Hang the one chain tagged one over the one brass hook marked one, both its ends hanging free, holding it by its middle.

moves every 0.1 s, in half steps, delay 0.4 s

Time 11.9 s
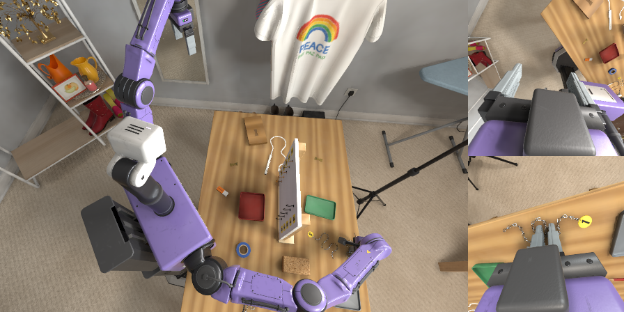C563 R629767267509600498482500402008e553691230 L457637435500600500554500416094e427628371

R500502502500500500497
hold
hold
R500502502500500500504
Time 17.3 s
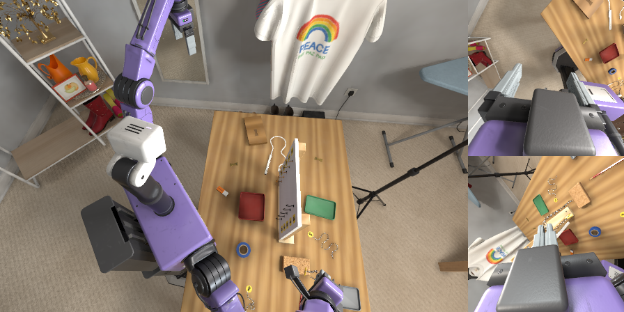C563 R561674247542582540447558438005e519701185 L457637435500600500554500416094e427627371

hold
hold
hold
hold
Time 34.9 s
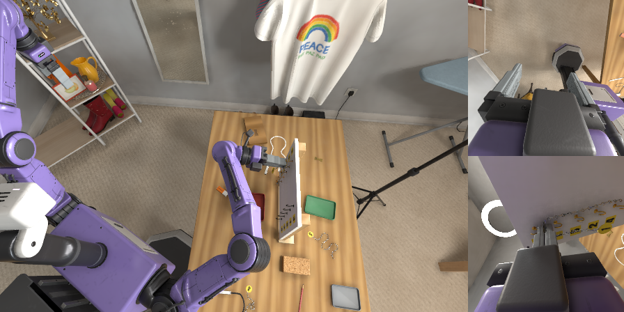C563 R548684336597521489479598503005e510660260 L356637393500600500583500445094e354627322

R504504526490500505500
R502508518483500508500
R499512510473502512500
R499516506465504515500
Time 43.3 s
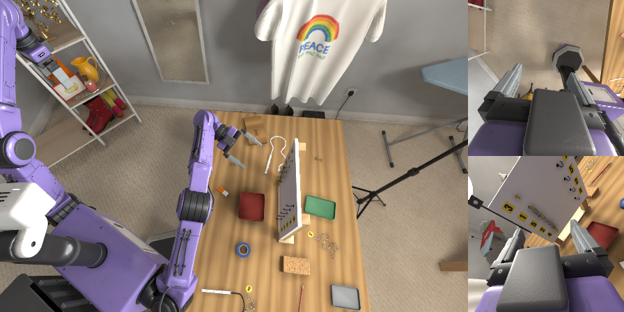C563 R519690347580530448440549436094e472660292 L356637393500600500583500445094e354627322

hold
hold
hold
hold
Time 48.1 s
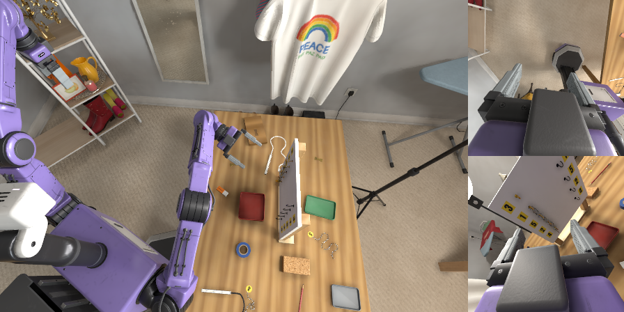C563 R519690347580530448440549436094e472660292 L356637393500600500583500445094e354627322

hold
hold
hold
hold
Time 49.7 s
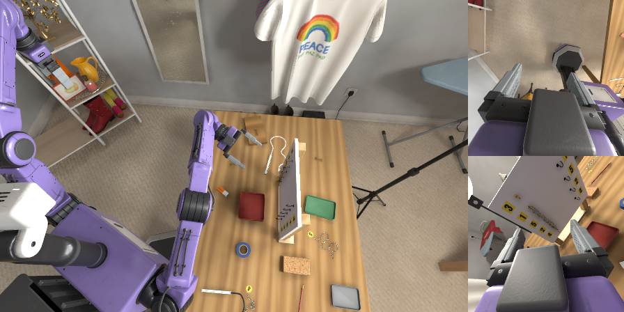C563 R519690347580530448440549436094e472660292 L356637393500600500583500445094e354627322

hold
hold
hold
hold
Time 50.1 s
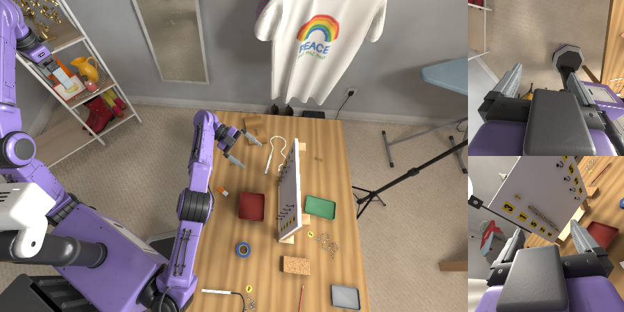C563 R519690347580530448440549436094e472660292 L356637393500600500583500445094e354627322

hold
hold
hold
hold
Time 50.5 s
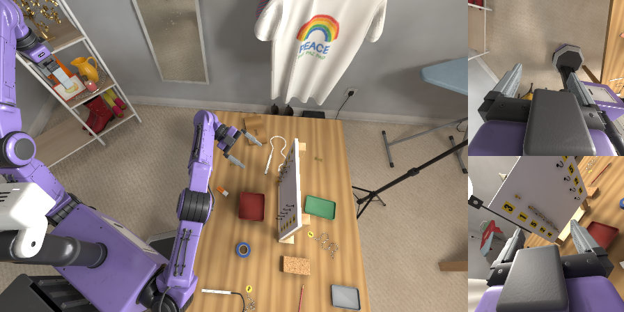C563 R519690347580530448440549436094e472660292 L356637393500600500583500445094e354627322

hold
hold
hold
hold
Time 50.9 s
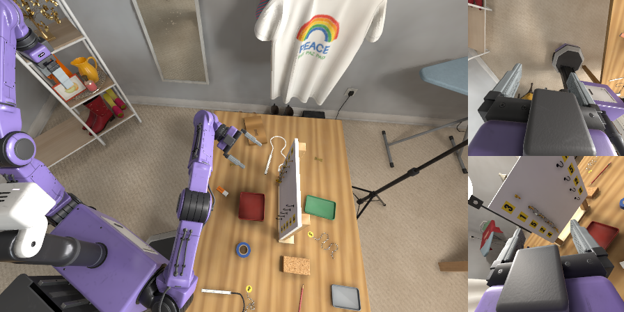C563 R519690347580530448440549436094e472660292 L356637393500600500583500445094e354627322

hold
hold
hold
hold
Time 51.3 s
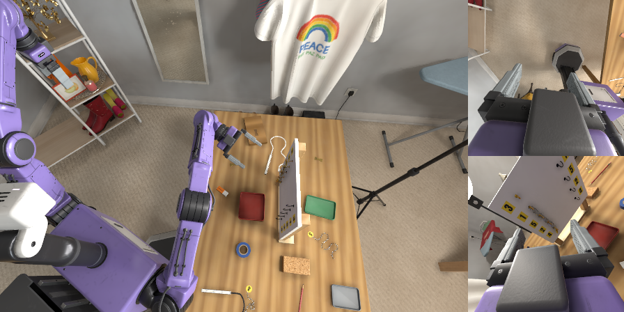C563 R519690347580530448440549436094e472660292 L356637393500600500583500445094e354627322

hold
hold
hold
hold
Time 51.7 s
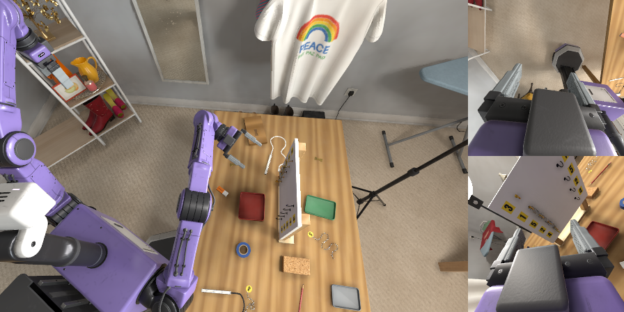C563 R519690347580530448440549436094e472660292 L356637393500600500583500445094e354627322

hold
hold
hold
hold
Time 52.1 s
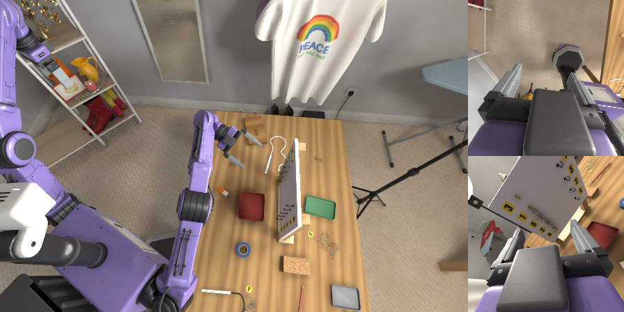C563 R519690347580530448440549436094e472660292 L356637393500600500583500445094e354627322

hold
hold
hold
hold
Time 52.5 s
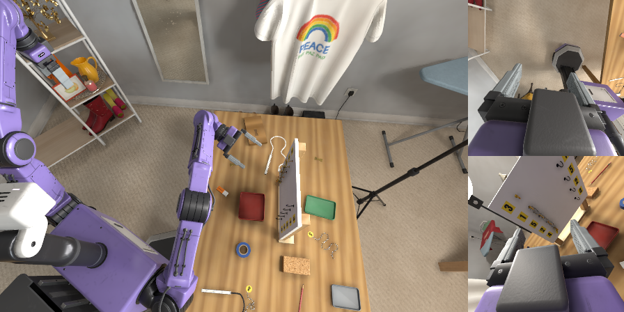C563 R519690347580530448440549436094e472660292 L356637393500600500583500445094e354627322

hold
hold
hold
hold
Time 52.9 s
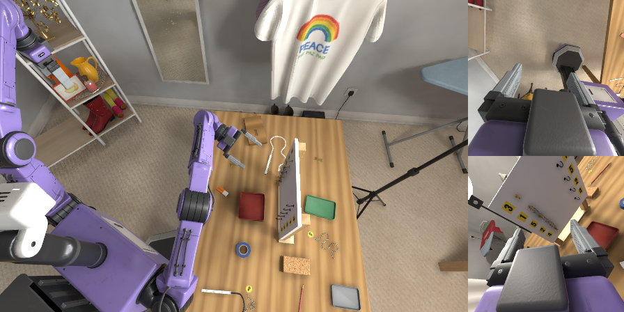C563 R519690347580530448440549436094e472660292 L356637393500600500583500445094e354627322

hold
hold
hold
hold
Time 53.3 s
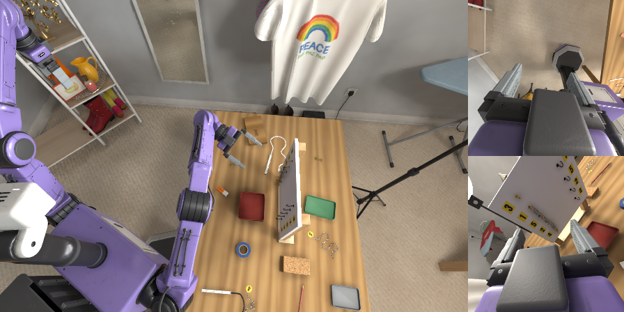C563 R519690347580530448440549436094e472660292 L356637393500600500583500445094e354627322

hold
hold
hold
hold
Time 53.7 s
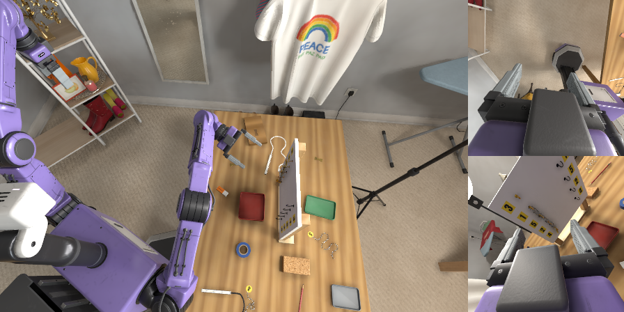C563 R519690347580530448440549436094e472660292 L356637393500600500583500445094e354627322

hold
hold
hold
hold
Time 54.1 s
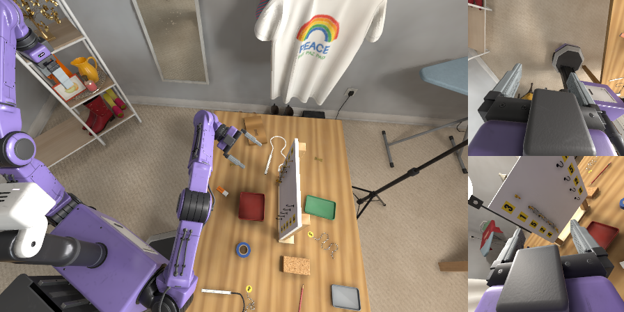C563 R519690347580530448440549436094e472660292 L356637393500600500583500445094e354627322

hold
hold
hold
hold
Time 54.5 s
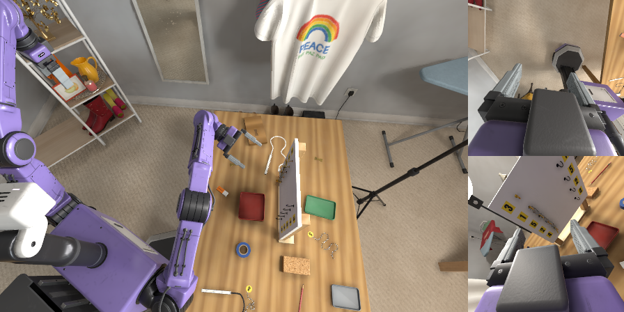C563 R519690347580530448440549436094e472660292 L356637393500600500583500445094e354627322

hold
hold
hold
hold
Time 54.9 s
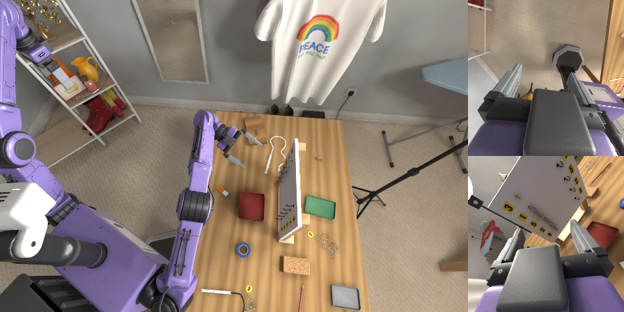C563 R519690347580530448440549436094e472660292 L356637393500600500583500445094e354627322

hold
hold
hold
hold
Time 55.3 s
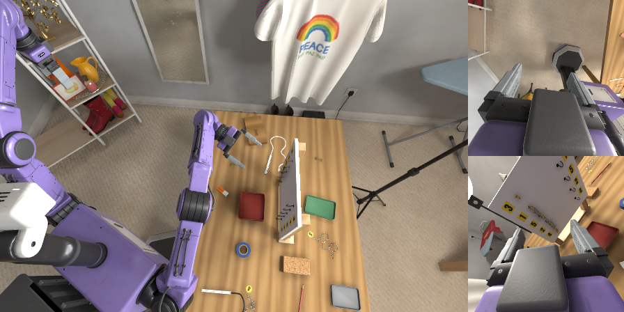C563 R519690347580530448440549436094e472660292 L356637393500600500583500445094e354627322

hold
hold
hold
hold
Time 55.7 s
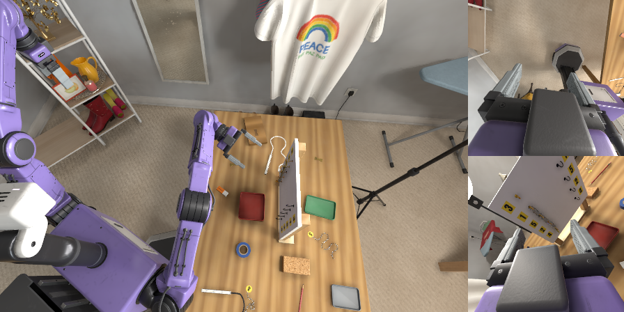C563 R519690347580530448440549436094e472660292 L356637393500600500583500445094e354627322

hold
hold
hold
hold
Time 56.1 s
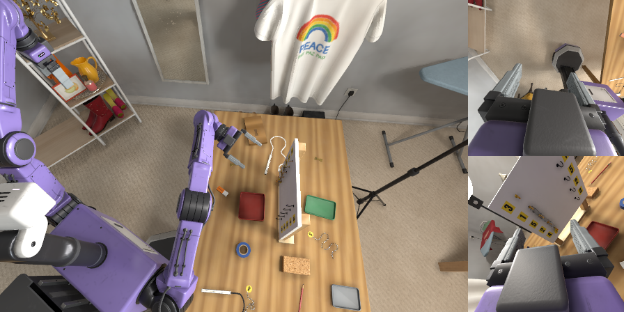C563 R519690347580530448440549436094e472660292 L356637393500600500583500445094e354627322

hold
hold
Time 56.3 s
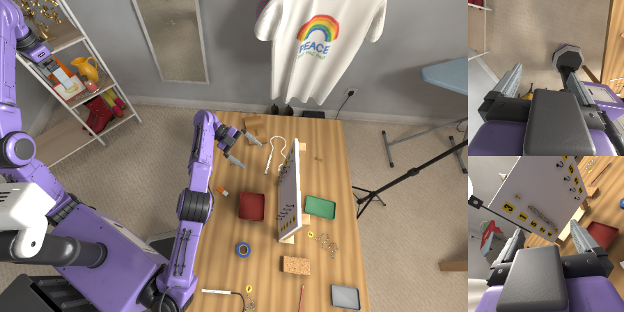C563 R519690347580530448440549436094e472660292 L356637393500600500583500445094e354627322

hold
hold
hold
hold
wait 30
done
